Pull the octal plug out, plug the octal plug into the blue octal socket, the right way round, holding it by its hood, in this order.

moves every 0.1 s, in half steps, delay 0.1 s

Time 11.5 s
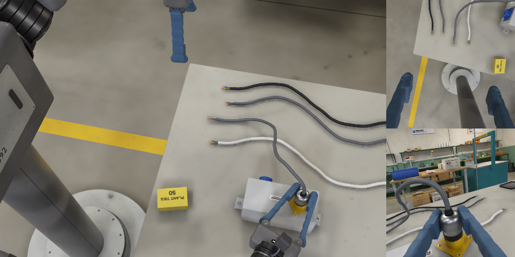C561 R551741340554507584584498446024e434729274 L487686409500600500487500401124e459648483

R494488503497500494500
R499488501498500496500
R504488496504500504500
R500490500503500503500
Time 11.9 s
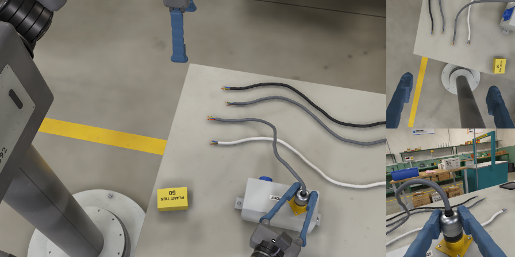C561 R551740340554507584584498446024e434728274 L487686409500600500487500401124e459648483

R494490503496500493500
R494500503494500492500
R499514499497500500500
R501508496503500506500
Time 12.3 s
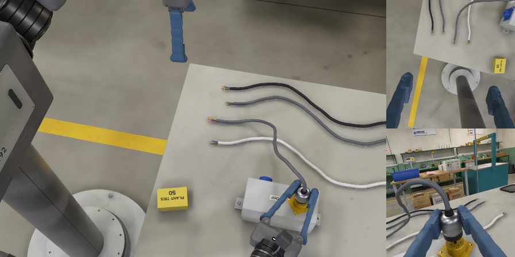C561 R551738341554507584584496446024e434728273 L486686409500600500487500401124e459648483

hold
hold
hold
hold
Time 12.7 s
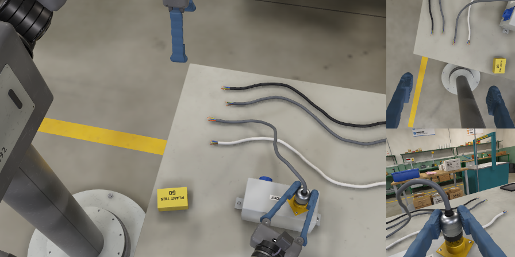C561 R551738340554507584584499446024e434728273 L486686409500600500487500401124e459648483

hold
R499488499
R499476499
R499464499
R499460499
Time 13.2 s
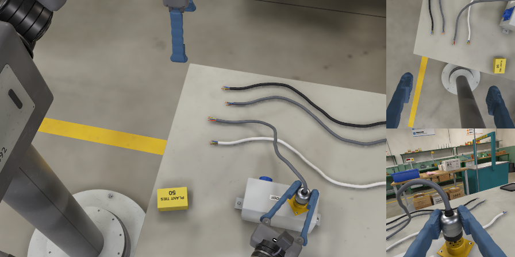C561 R551736340554507584584499446024e434727272 L486686409500600500487500401124e459648483

R500472500
hold
hold
hold
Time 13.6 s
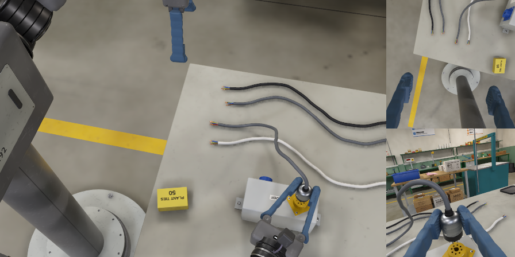C561 R551732340554507584584499446024e434726271 L486686409500600500487500401124e459648483

R500498500
hold
R499498501500498500500
R490498505496490499500
R481496512490478499500
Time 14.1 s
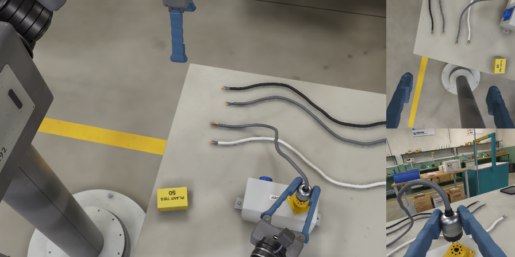C561 R551732340553507585585499447024e434726271 L486686409500600500487500401124e459648483

R469496521484468499500
R463494528479460499500
R457496531475458501500
R454496534470456499500
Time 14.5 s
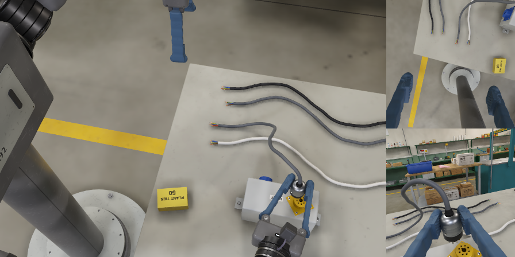C561 R546732344537515592593494464024e439718273 L486686409500600500487500401124e459648483

R453498535467458499500
R453500538465460497500
R453504541462466497500
R454506542459470494500
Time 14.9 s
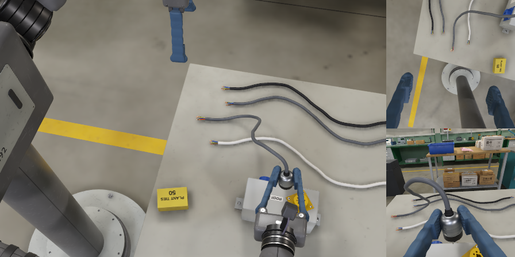C561 R539732350518531593598488485024e445708276 L486686409500600500487500401124e459648483

R456512544456476491500
R460516545453482489500
R464520543452490487500
R470522543450496486500
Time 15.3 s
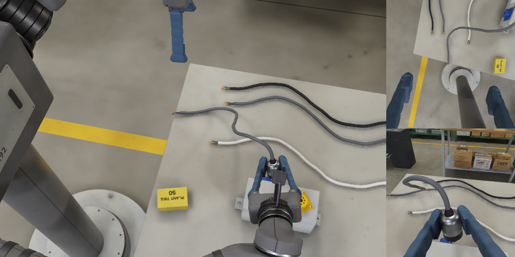C561 R533734356510552585598481500024e446701276 L486686409500600500487500401124e459648483

R474526542451502484500
R480528539451508482500
R485528536454514479500
R491530533457518479500
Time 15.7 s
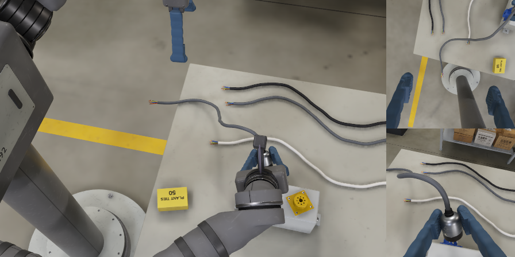C561 R529738363518571568596473503024e447694274 L486686409500600500487500401124e459648483

R497530530458520477500
R499532527461522477500
R503532523463524476500
R506532520464526474500
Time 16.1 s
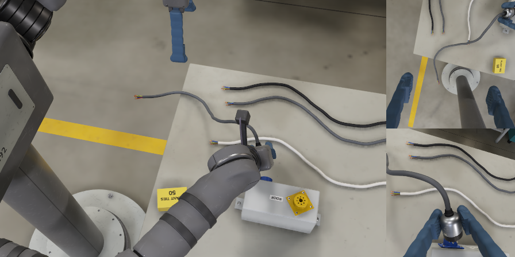C561 R529743367534581549592462499024e448687276 L486686409500600500487500401124e459648483

R510532518464528474500
R513532515465530473500
R513534512467532474500
R516534509468532473500
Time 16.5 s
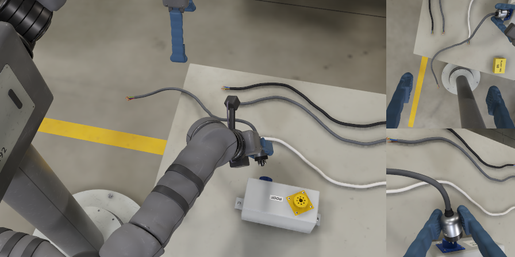C561 R531748370551582527586449494024e451681284 L486686409500600500487500401124e459648483

R519534507468532473500
R521534504469532471500
R523534499469534471500
R524534498471534470500
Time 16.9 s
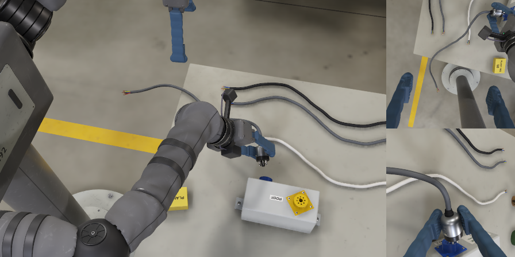C561 R533754370565576504576436490024e454680297 L486686409500600500487500401124e459648483

R525534494472534471500
R525534494472534471500
R522530491477530475500
R520524491480526478500
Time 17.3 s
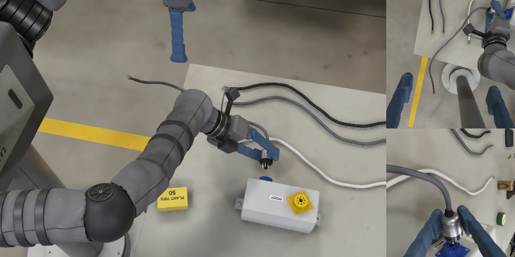C561 R537759369574565482564424487024e454682314 L486686409500600500487500401124e459648483

R513516493487518485500
hold
hold
hold
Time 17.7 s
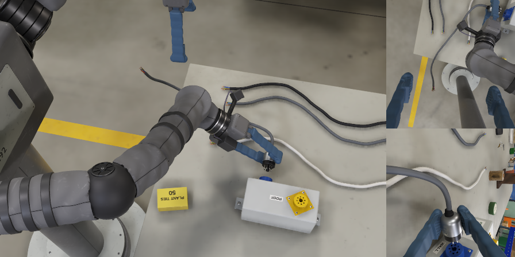C561 R539761369576559473558419487024e453685321 L486686409500600500487500401124e459648483

R500502500499500499500
hold
hold
hold
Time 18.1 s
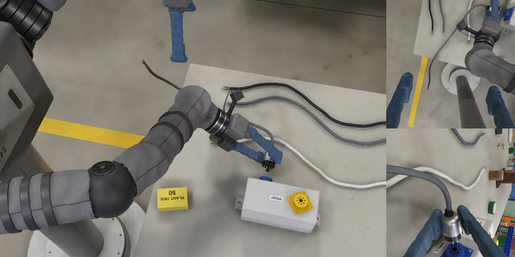C561 R539761369576558473557419487024e453685321 L486686409500600500487500401124e459648483

hold
hold
hold
hold
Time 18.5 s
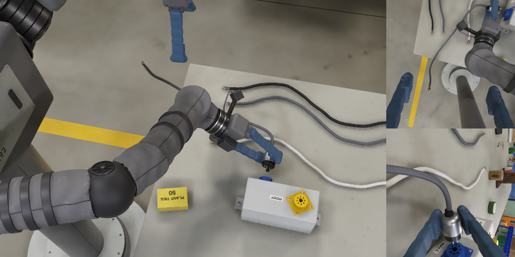C561 R539761369576558473557419487024e453685321 L486686409500600500487500401124e459648483

hold
hold
hold
R498502490
R497504480499502501500
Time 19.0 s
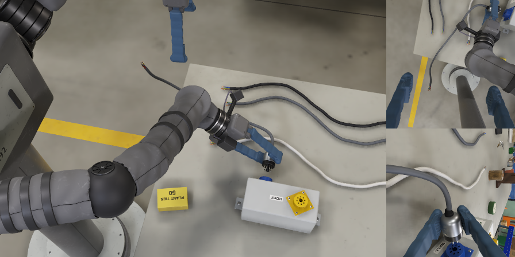C561 R539762369576559473557419487024e453685321 L486686409500600500487500401124e459648483

R494504475
R494500475
R492498479500502500500
R494498483
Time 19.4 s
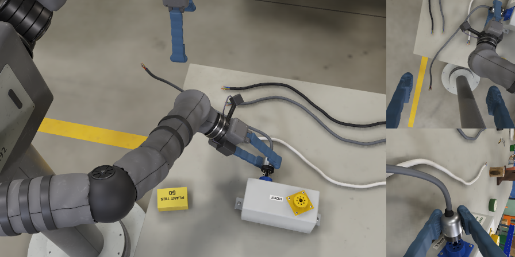C561 R538762365576559472558419487024e454684318 L486686409500600500487500401124e459648483

R498502487
R503504491
R503504491
R498500493
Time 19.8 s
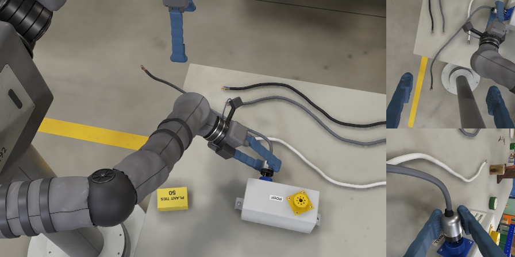C561 R538762363576559472558420486024e454684317 L486686409500600500487500401124e459648483

R497500492
R497500489
hold
hold
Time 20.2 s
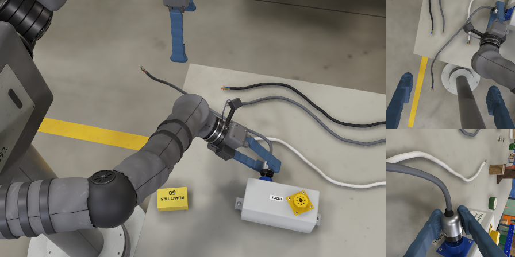C561 R538762363576559472557419486024e454683316 L486686409500600500487500401124e459648483

hold
hold
R498496484503506500500
R499494480506508500500
R494498480497502500500
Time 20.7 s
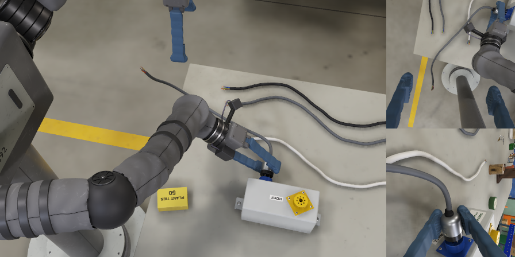C561 R538762362576559472557419485024e454683315 L486686409500600500487500401124e459648483

R491504483489494503500
R494500483493498502500
R500496483503506500500
R497498483501506501500
